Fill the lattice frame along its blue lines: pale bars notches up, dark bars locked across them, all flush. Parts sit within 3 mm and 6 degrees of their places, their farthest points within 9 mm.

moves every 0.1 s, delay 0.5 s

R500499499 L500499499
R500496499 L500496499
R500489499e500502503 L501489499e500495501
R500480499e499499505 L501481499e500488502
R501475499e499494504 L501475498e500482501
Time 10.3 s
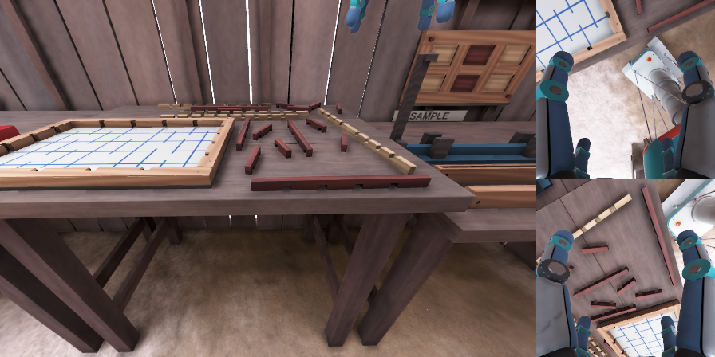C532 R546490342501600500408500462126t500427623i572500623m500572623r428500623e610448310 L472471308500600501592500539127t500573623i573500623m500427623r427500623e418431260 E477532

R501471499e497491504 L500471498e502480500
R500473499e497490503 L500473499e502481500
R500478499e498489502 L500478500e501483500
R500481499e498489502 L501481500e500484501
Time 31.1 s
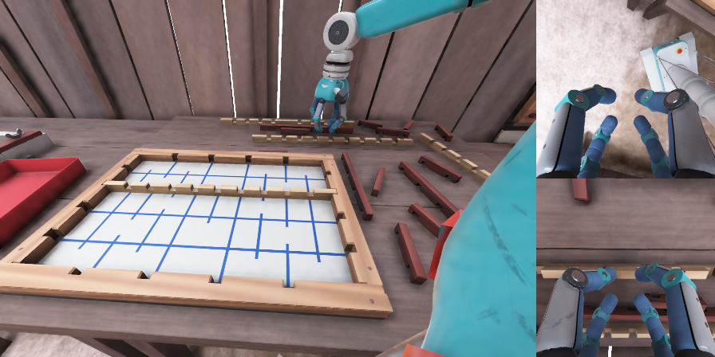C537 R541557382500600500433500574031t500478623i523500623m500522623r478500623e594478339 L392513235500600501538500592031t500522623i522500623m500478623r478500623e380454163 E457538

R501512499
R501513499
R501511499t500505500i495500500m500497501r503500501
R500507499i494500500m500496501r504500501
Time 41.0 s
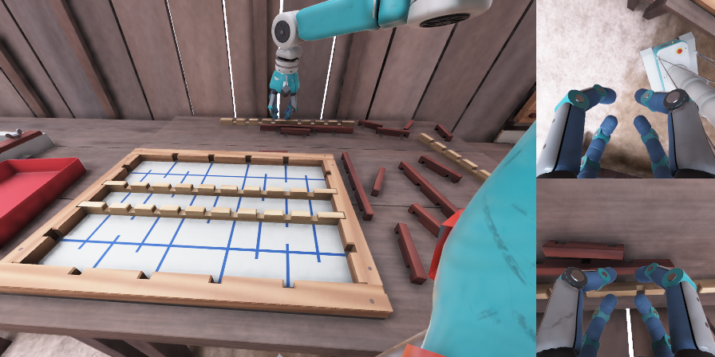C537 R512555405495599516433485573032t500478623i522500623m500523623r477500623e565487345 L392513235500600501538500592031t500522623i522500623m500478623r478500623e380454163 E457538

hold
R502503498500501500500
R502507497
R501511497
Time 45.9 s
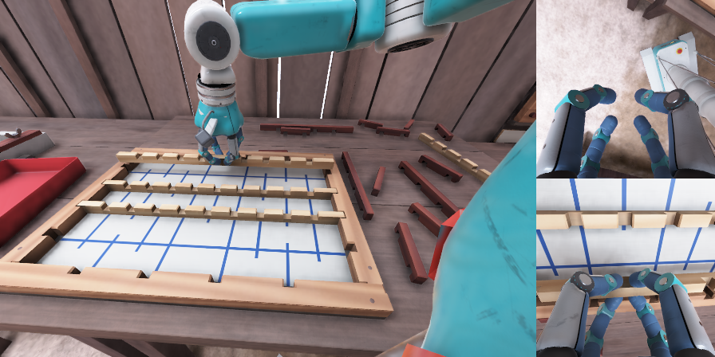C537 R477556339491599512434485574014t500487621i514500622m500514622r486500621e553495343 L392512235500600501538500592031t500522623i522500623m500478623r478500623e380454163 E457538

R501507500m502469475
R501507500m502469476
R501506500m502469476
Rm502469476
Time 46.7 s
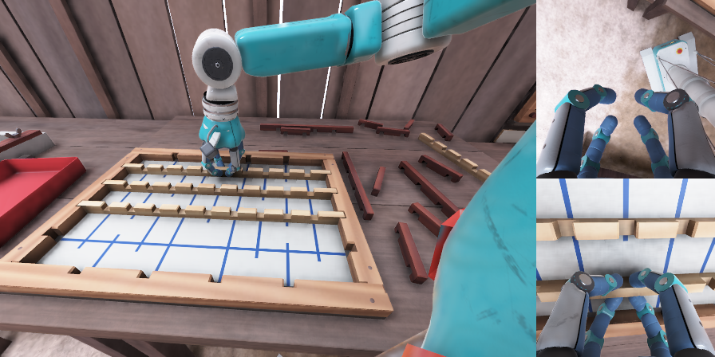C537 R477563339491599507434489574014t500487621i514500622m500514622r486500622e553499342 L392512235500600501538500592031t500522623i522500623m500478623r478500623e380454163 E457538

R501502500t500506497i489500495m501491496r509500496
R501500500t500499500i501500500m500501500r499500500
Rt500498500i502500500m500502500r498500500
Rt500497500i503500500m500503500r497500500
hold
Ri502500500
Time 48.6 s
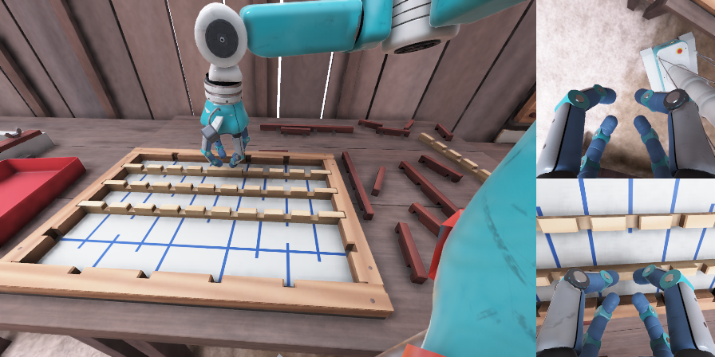C537 R482555338491599508438489577026t500480622i521500623m500520622r480500622e561493344 L392513235500600501538500592031t500522623i522500623m500478623r478500623e380454163 E457538

R562498496499517500500t500499500
R562498496499517500500
R561499496498517500500
R561499496498517500500
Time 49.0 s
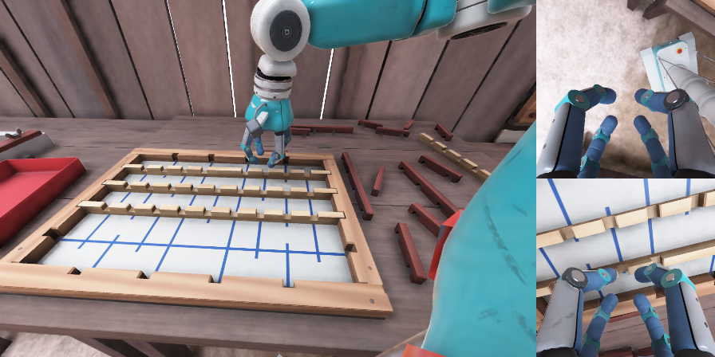C537 R506554337492599507458490590031t500478623i522500623m500522623r478500623e585487341 L392513235500600501538500592031t500522623i522500623m500478623r478500623e380454163 E457538

R561499497498518500500
R562498497498518500500
R561498497498517500500
R561499497498517499500
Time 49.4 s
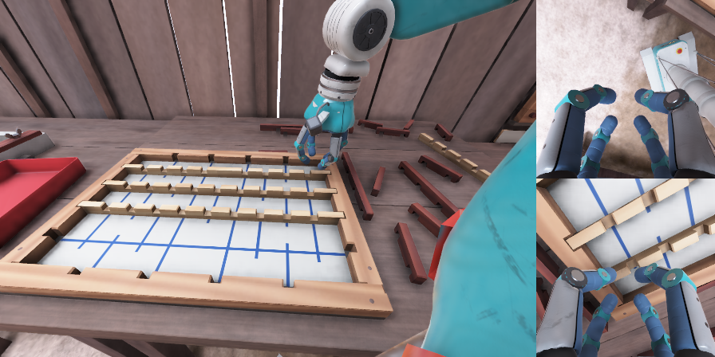C537 R529554336493599508479491597031t500478623i522500623m500522623r478500623e601476335 L392513235500600500538500592031t500522623i522500623m500478623r478500623e380454163 E457538

R561499497498517499500
R562499497498517500500
R561499497499517500500
R561499498499517499500e496486492
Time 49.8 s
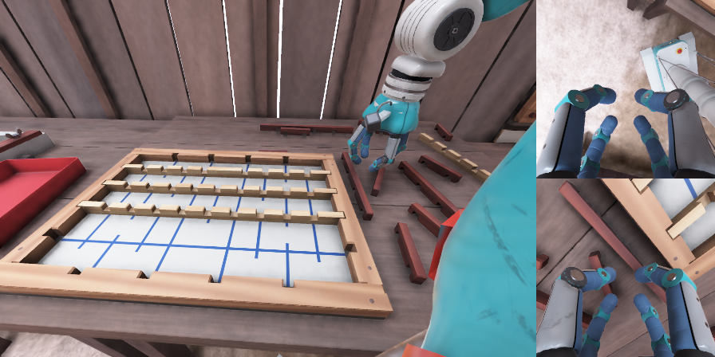C537 R556554334495600506505494600032t500477623i522500623m500522623r478500623e612452323 L392513235500600500538500592031t500522623i522500623m500478623r478500623e380454163 E457538

R558500498498517499500e504495491
R556502498498516499500e512502489
R551503498499514499500
R546504497499512499500
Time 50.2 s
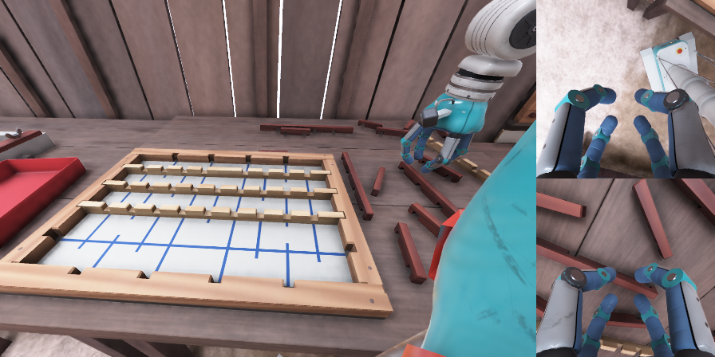C537 R585554333497600504533497594032t500477623i522500623m500522623r478500623e609432315 L392513235500600501538500592031t500522623i522500623m500478623r478500623e380454163 E457538

R535504497498510500500
R523503497499506500500
R512502498499503500500
hold
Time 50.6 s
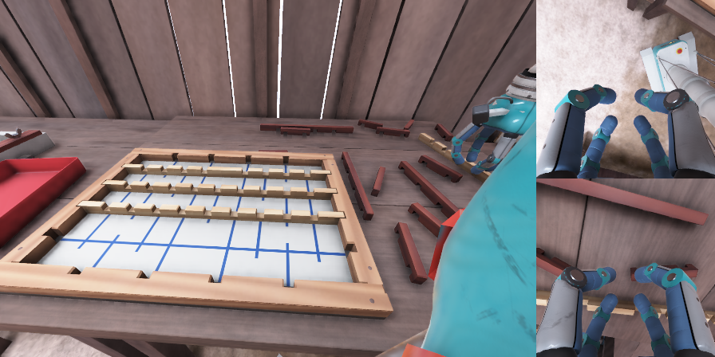C537 R607555332499600502553499585032t500477623i522500623m500522623r478500623e611431311 L392513235500600501538500592031t500522623i522500623m500478623r478500623e380454163 E457538

hold
R499501500
R498504501500501500500
R498508501
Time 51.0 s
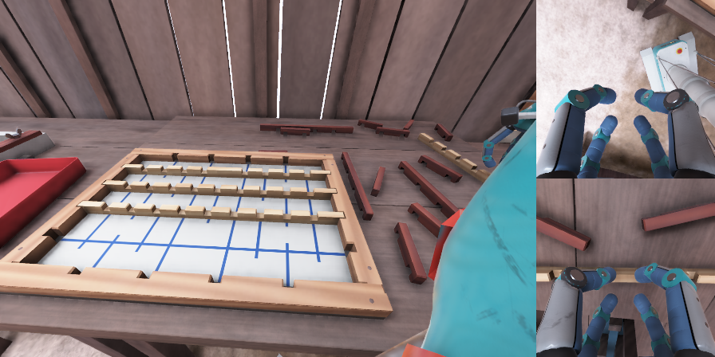C537 R622557331499600500564500577032t500477623i522500623m500522623r478500623e616434308 L392513235500600501538500592031t500522623i522500623m500478623r478500623e380454163 E457538

R499511501
R500512500
R501511499t500504500i497500500m500496500r504500500
R500508499i496500500m500495500
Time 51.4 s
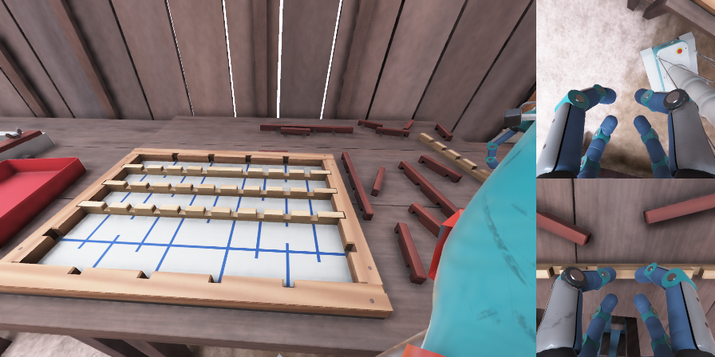C537 R623557331500600500565501576032t500477623i522500623m500522623r478500623e617435308 L392513235500600501538500592031t500522623i522500623m500478623r478500623e380454163 E457538

R500504500t500504500i496500500m500495500r505500500
Rt500504500i496500500m500494500r505500500
Rt500504500i496500500m500494500r505500500
Rt500504500i496500500m500494500r505500500
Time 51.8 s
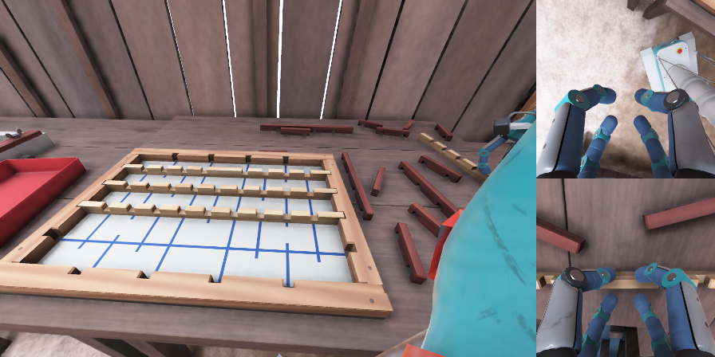C537 R622563331500600500565501576031t500477623i522500623m500522623r478500623e617439312 L392513235500600501538500592031t500522623i522500623m500478623r478500623e380454163 E457538

Rt500501500i499500500m500498499r501500500
Rt500510495i485500492m500484491r515500492
R500495500t500519488i473500482m500472480r527500481
R500489500t500525482i466500473m500465471r534500472
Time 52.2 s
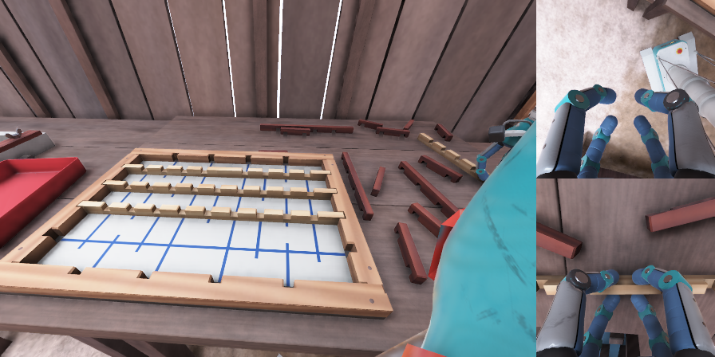C537 R622565331500600500565501576022t500482623i518500623m500517623r483500623e617441312 L392513235500600501538500592031t500522623i522500623m500478623r478500623e380454163 E457538

R500481499501500500500t500523484i468500475m500467473r532500474
R499476499r532500475
R493474500501498500500
R483476501501495500500
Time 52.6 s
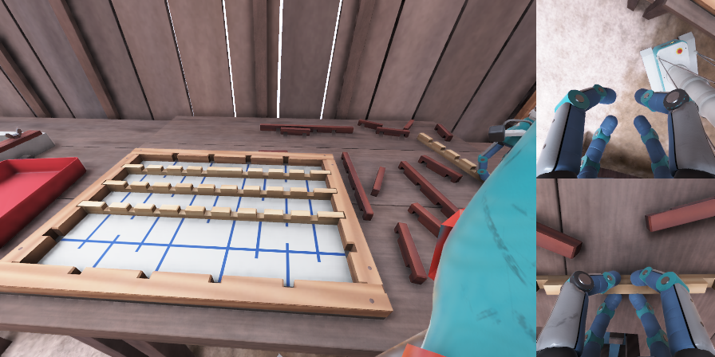C537 R622564331500600500565501576015t500485622i515500622m500513623r486500622e617440312 L392513235500600501538500592031t500522623i522500623m500478623r478500623e380454163 E457538

R468481503500491500500
R454487504500488500500
R445494502500486500500
R440498501499484500500
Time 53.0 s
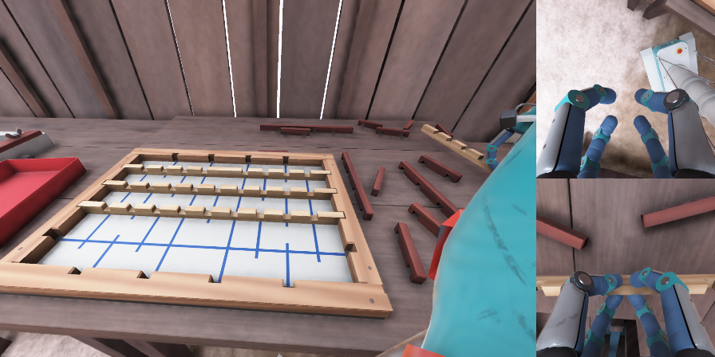C537 R621555332500600501565500576014t500486621i515500622m500513622r487500622e616433307 L392513235500600501538500592031t500522623i522500623m500478623r478500623e380454163 E457538

R438499499499484501500
R438499498500484501500
R439499496501484500500
R440499495501484500500
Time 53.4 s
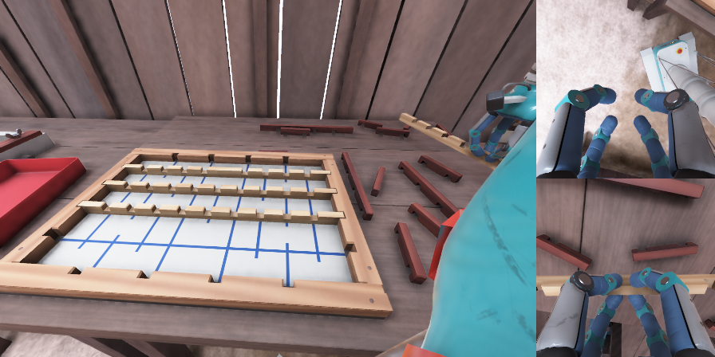C537 R603550333500600501551499586014t500486621i515500622m500513622r487500622e609427310 L392513235500600501538500592031t500522623i522500623m500478623r478500623e380454163 E457538

R440499492500484501500
R441499490499484501500
R442500489500484500500
R442500487500484500500e493576527
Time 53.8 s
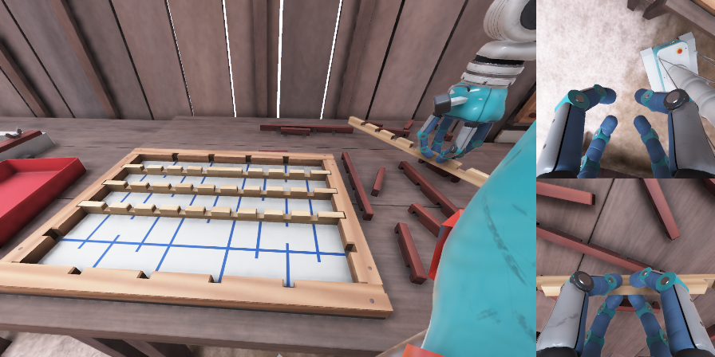C537 R580550332500600501532500595014t500486621i515500622m500513622r487500622e607429314 L392513235500600501538500592031t500522623i522500623m500478623r478500623e380454163 E457538

R442499484500484500500e476575529 Le500500500
R442499482500484500500e461568528
R443499480500484500500
R445499478500484500500
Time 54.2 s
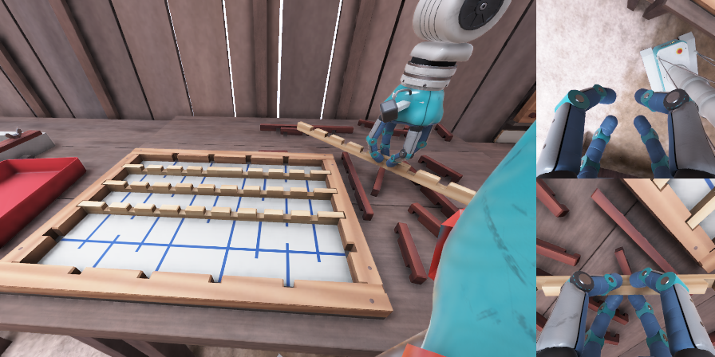C537 R551550328499600501506499600014t500486621i515500622m500513622r487500622e612455324 L392513235500600501538500592031t500522623i522500623m500478623r478500623e380454163 E457538

R445499476500484500500
R445500475500484500500
R445500473500484500500
R446500471500484500500
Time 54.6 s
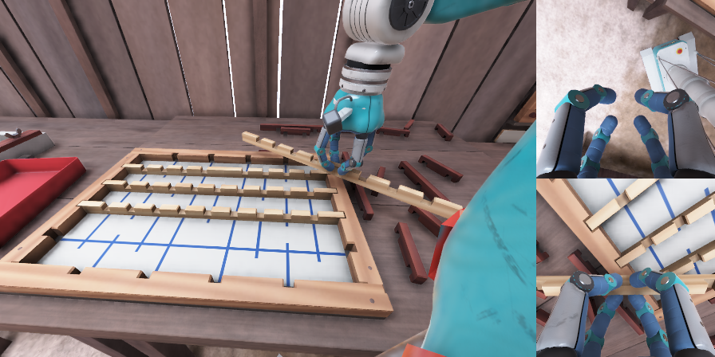C537 R526550321499600500482499598014t500486621i515500622m500513622r487500622e597484336 L392513235500600501538500592031t500522623i522500623m500478623r478500623e380454163 E457538

R448502469500484501500
R450504469500485501500
R456506471501485500500
R464506475502486500500
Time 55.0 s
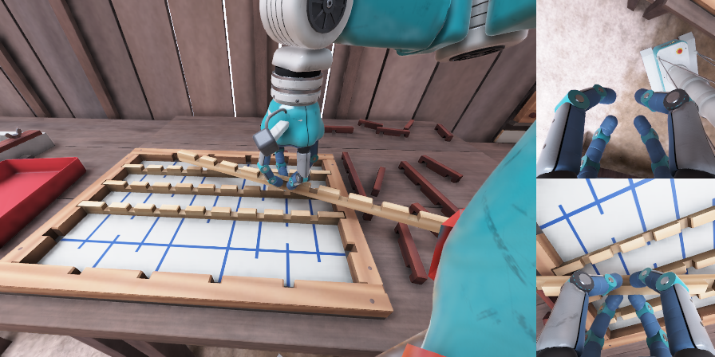C537 R506550312499600500462499593014t500486621i515500622m500513622r487500622e577497340 L392513235500600501538500592031t500522623i522500623m500478623r478500623e380454163 E457538

R476505482500491500500
R486503489498497501500
R494501495t500521486i468500475
hold
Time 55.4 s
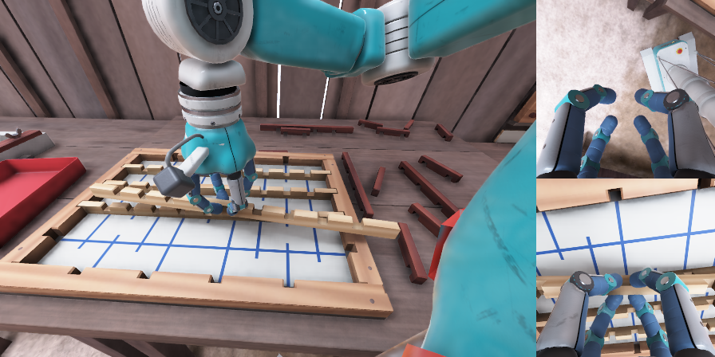C537 R483551299499600500442499581014t500486621i515500622m500513622r487500622e548506338 L392513235500600501538500592031t500522623i522500623m500478623r478500623e380454163 E457538

hold
hold
R501500501
R502502502500501500500
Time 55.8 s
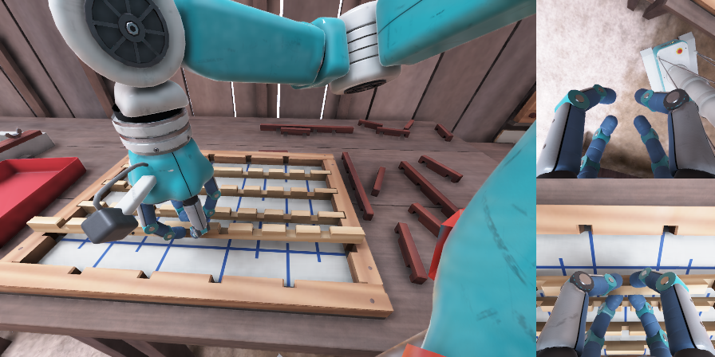C537 R474554292499600500433499574014t500486621i515500622m500513622r487500622e535508334 L392513235500600501538500592031t500522623i522500623m500478623r478500623e380454163 E457538

R501504502
R501506501501500500500
R501506499
R501506499501500500500
R500507499
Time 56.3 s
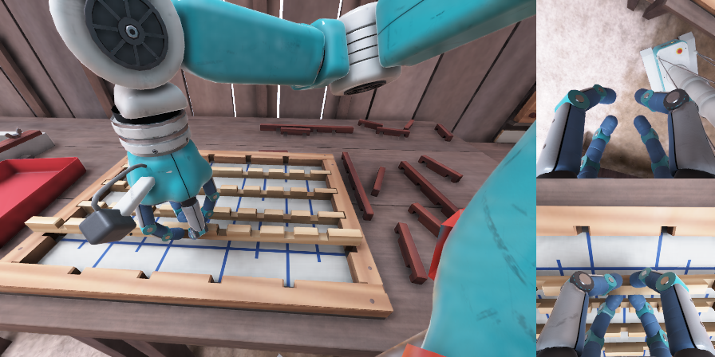C537 R474554293498600500433499575014t500486622i515500622m500513622r487500622e535508333 L392513235500600501538500592031t500522623i522500623m500478623r478500623e380454163 E457538

R500508499
R500508500
R501507500
R501506499
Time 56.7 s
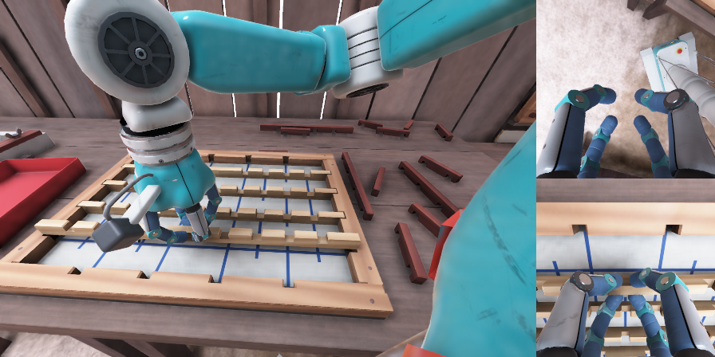C537 R474557293498600501434498575014t500486622i515500622m500513622r487500622e536509333 L392513235500600501538500592031t500522623i522500623m500478623r478500623e380454163 E457538

R501506499
R500504500
hold
hold
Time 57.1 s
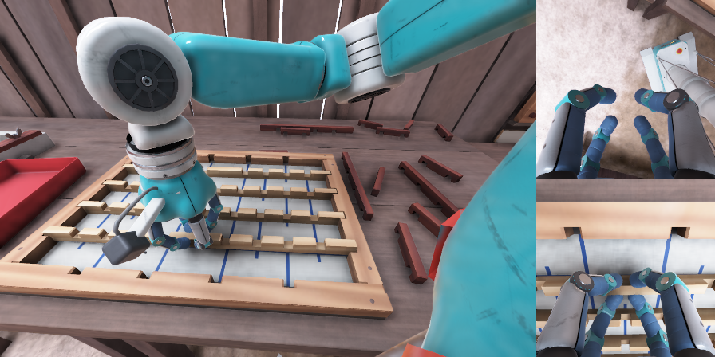C537 R474561293499600501434498575014t500486622i515500622m500513622r487500622e536511332 L392513235500600501538500592031t500522623i522500623m500478623r478500623e380454163 E457538

R501501500t500516490i474500482m501473481r526500482
R501500500t500506497i490500495m500490495r510500495
Rt500499500i501500500m500501500r499500500
Rt500498500i502500500m500502500r498500500e499497502
Rt500497500i503500500m500503500r497500500
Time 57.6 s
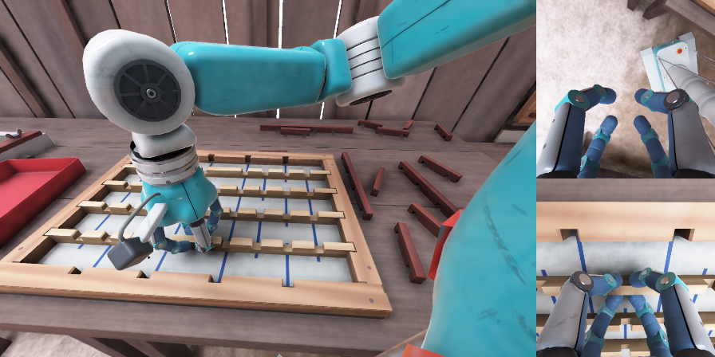C537 R474562293498600501434498575014t500486622i515500622m500513622r487500622e536512332 L392513235500600501538500592031t500522623i522500623m500478623r478500623e380454163 E457538

hold
R501499500i502500500
R501496500m500501500r499500500
R500492499
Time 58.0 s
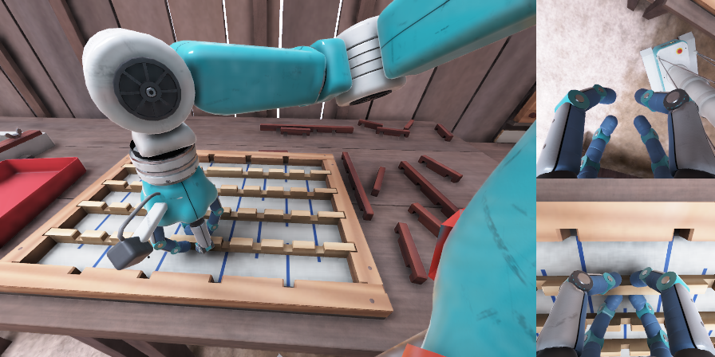C537 R474562293498600501434498575017t500484622i516500622m500515623r485500622e536511332 L392513235500600501538500592031t500522623i522500623m500478623r478500623e380454163 E457538

R500485499
R501481500i499500500
R507483503500496500500i500500501m500503500r498500500
R515487507500492500500t500499501i501500501r497500501
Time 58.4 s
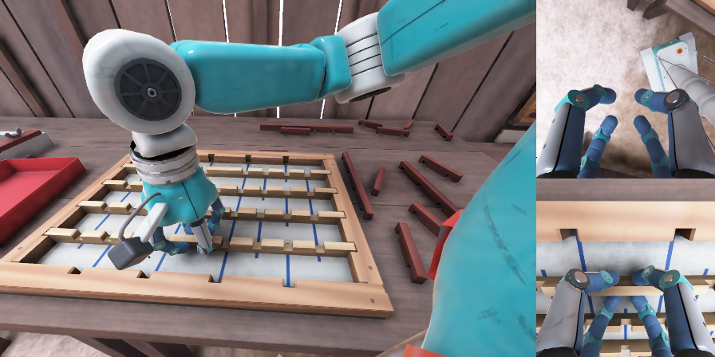C537 R474562293499600501434498575022t500482622i519500622m500517623r483500622e536511332 L392512235500600501538500592031t500522623i522500623m500478623r478500623e380454163 E457538

R526491514500485500500t500498501i502500501
R537494519500478499500
R545497523501474499500m500501500
R548499525500472500500r499500500
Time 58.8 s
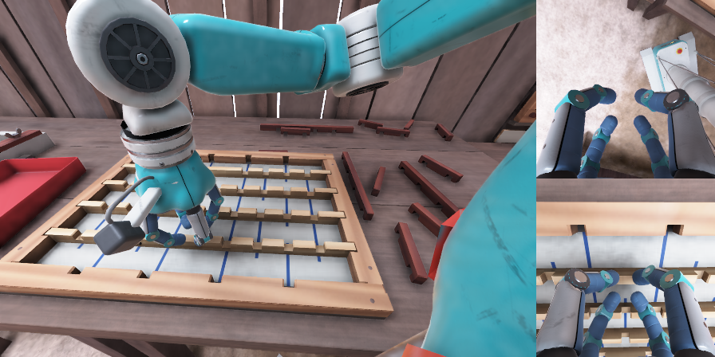C537 R474557293499600501433498575022t500482622i519500622m500517623r483500622e535509333 L392512235500600501538500592031t500522623i522500623m500478623r478500623e380454163 E457538

R549499526500471500500t500499500
R549498526500470499500
R549498526500470499500
R549499526500470499500
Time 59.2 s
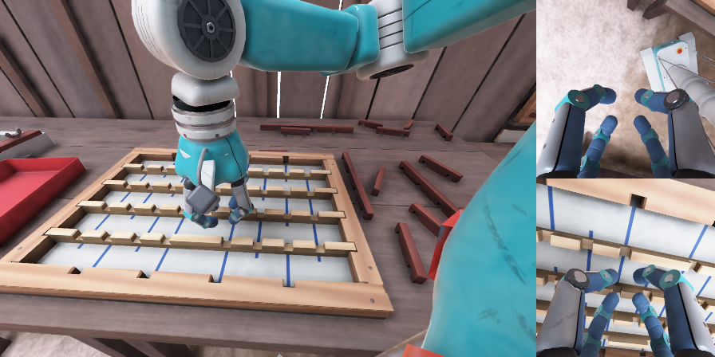C537 R487553300499600501417498555027t500480623i520500623m500520623r480500623e546504339 L392512235500600501538500592031t500522623i522500623m500478623r478500623e380454163 E457538

R549499526501471499500
R549499526501471499500
R549501526500470499500
R548503526500471499500
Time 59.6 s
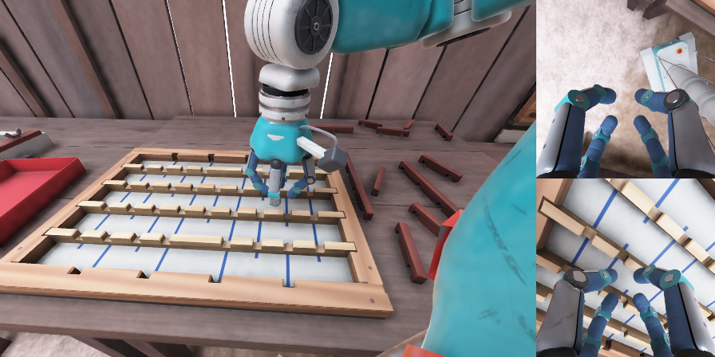C537 R510553313499600500401499510028t500479623i520500623m500520623r479500623e576489343 L392512235500600501538500592031t500522623i522500623m500478623r478500623e380454163 E457538

R542504524500474500500
R535504519500478500500
R524503513500485499500
R515502508500491499500
